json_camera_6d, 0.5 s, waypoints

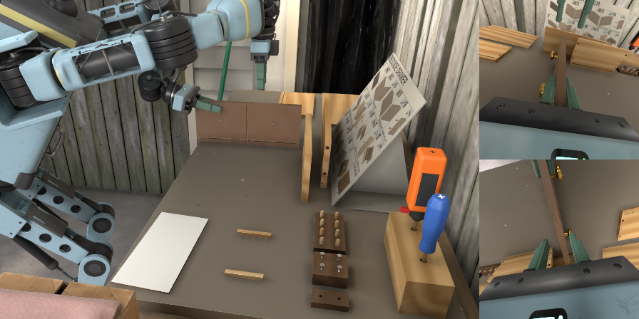R 61 -217 1135, 1 88 47, 16 -47 87, 40. L -63 -153 1192, 95 30 -1, -16 47 -87, 15. Base. Camera 551, 0 -89 -46
{"right": {"position": [0.061, -0.217, 1.135], "rotation": [-0.987, -0.066, 0.146, 0.160, -0.469, 0.869], "gripper": 0.040}, "left": {"position": [-0.063, -0.153, 1.192], "rotation": [0.252, -0.833, -0.493, -0.157, 0.467, -0.870], "gripper": 0.015}, "base": [0.000, 0.000, 0.000]}

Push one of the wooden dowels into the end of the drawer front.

{"right": {"position": [0.061, -0.217, 1.135], "rotation": [-0.987, -0.065, 0.146, 0.160, -0.469, 0.869], "gripper": 0.040}, "left": {"position": [-0.055, -0.170, 1.225], "rotation": [0.255, -0.835, -0.488, -0.108, 0.477, -0.872], "gripper": 0.000}, "base": [-0.011, -0.008, -0.040]}
